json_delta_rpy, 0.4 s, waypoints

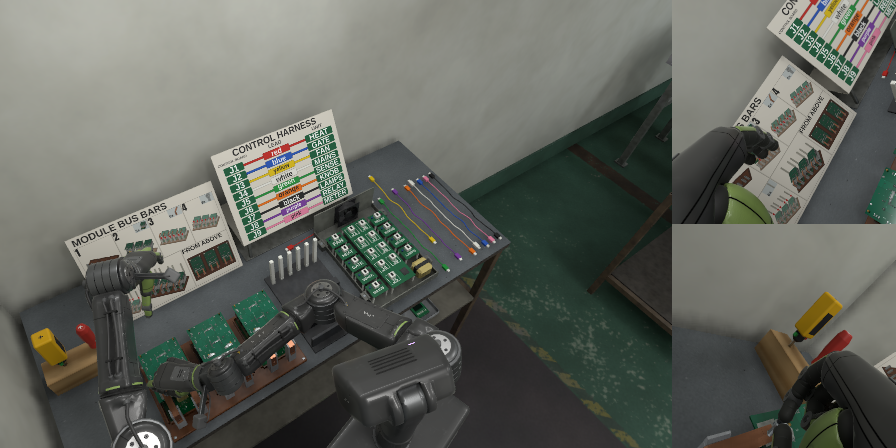R 529 186 120, 32 17 -93, 81 46 36, 0, tips 18 37 106, 19 54 108, 7 44 68, -10 41 60, -21 40 55. L 618 76 381, -1 0 -100, -70 71 0, 96, tips 15 22 118, 21 -115 119, 4 -115 120, -13 -116 116, -28 -113 96. Base. Camera -29 294 1339, 37 -51 -78, -77 -64 5

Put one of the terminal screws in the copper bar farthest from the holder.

{"right": {"position": {"x": 4.6, "y": -0.7, "z": -2.1}, "rotation": {"roll": 0.8, "pitch": -1.5, "yaw": 0.0}, "thumb": {"thumb_x": 0.6, "thumb_y": 3.1, "thumb_z": -1.9}, "index": {"index_x": 0.4, "index_y": -2.3, "index_z": -1.5}, "middle": {"middle_x": 0.0, "middle_y": 0.1, "middle_z": -0.7}, "ring": {"ring_x": -0.1, "ring_y": 0.0, "ring_z": -0.1}, "little": {"little_x": 0.4, "little_y": 0.0, "little_z": 0.2}}, "left": {"position": {"x": 0.1, "y": -0.6, "z": 0.0}, "rotation": {"roll": 0.1, "pitch": 0.0, "yaw": 0.0}, "thumb": {"thumb_x": -0.1, "thumb_y": 0.0, "thumb_z": 0.0}, "middle": {"middle_x": 0.0, "middle_y": 0.3, "middle_z": 0.6}, "ring": {"ring_x": 0.0, "ring_y": -0.2, "ring_z": -0.1}, "little": {"little_x": 0.0, "little_y": 0.8, "little_z": 0.7}}, "base": {"forward": 0.0, "left": 0.6, "turn_left": 0.0}}
